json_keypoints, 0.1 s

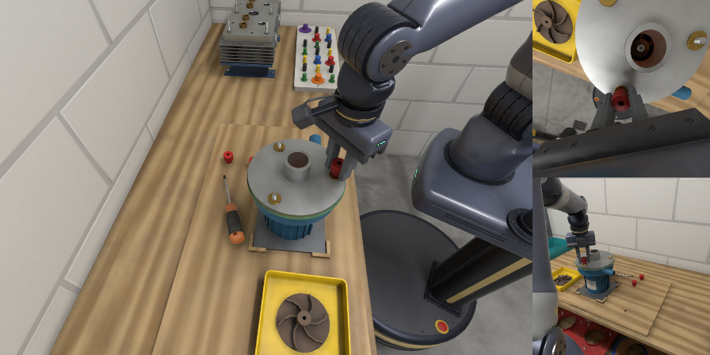R 327 350 214, 0 0 -100, 92 -40 0, 25. Base. Camera 262 693 596, 33 -52 -78, -85 -53 0
{"arm": {"points": [327.5, 349.4, 333.7, 306.8, 358.7, 213.7, 348.2, 340.6, 213.7]}, "base": [0.0, 0.0, 0.000]}

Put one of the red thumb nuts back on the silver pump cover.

{"arm": {"points": [326.9, 350.7, 334.0, 300.2, 350.2, 213.8, 355.4, 351.5, 214.2]}, "base": [0.1, 0.0, 0.000]}
